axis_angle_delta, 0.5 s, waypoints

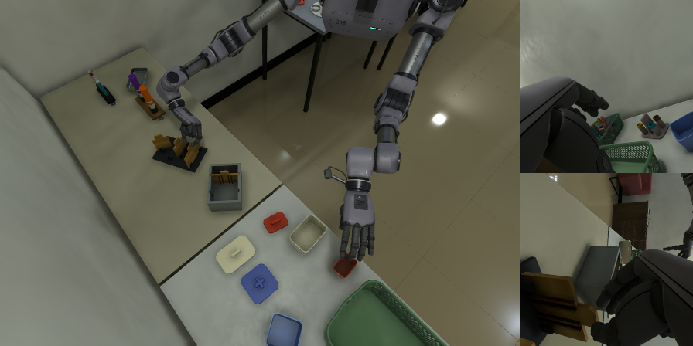R 570 -514 118, 73 7 -68, -10 100 -1, 18, tips 15 31 124, 22 63 125, 5 63 125, -11 40 66, -27 37 59. L 817 116 269, 55 11 -83, -82 -12 -56, 96, tips 15 12 123, 26 -105 124, 5 -106 125, -16 -106 122, -40 -102 103. Base. Camera 1065 -32 996, -45 -17 -88, -32 95 -1

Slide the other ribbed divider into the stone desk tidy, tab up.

right position: 0.2 0.0 -1.9; rotation: -0.76 0.30 -0.57 0.2; gripper: 0.3; thumb: 0.0 0.8 0.0; index: 0.0 -0.7 0.0; middle: 0.0 -1.0 0.0; ring: 0.0 -0.1 0.0; little: 0.0 0.0 0.0
left position: 0.0 0.0 0.0; rotation: -0.58 0.70 -0.41 0.1
base: 0.0 0.0 0.0
